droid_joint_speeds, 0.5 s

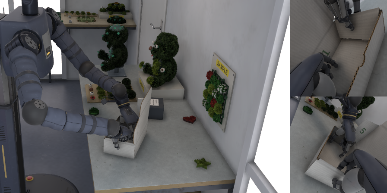R joints 41 61 -67 89 117 -42 -74, 482 -249 57, 7 18 -98, 30 93 19, 7, tips 15 33 123, 15 65 125, 6 44 69, -9 40 62, -21 40 56. L joints 35 5 -58 78 30 -57 4, 513 -93 16, -1 0 -100, -64 77 0, 47, tips 14 -6 124, 14 -93 125, 6 -44 73, -10 -40 65, -21 -40 58. Torso joints 771. Base. Camera 544 -1702 1038, 2 89 -45, 100 1 7

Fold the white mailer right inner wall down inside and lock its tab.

[-0.03, -0.02, 0.02, -0.05, 0.02, -0.01, -0.06, 1.00, 0.001, 0.004, 0.000, 0.000, -0.004, 0.000, 0.002, 0.001, -0.010, -0.001, 0.003, -0.008, 0.000, 0.002, -0.005, 0.00, -0.01, 0.00, -0.02, 0.00, 0.00, 0.00, 0.51, 0.000, 0.000, 0.000, 0.000, 0.000, 0.000, 0.000, 0.000, 0.000, 0.000, 0.000, 0.000, 0.000, 0.000, 0.000, 0.000, 0.000, 0.000, 0.000]
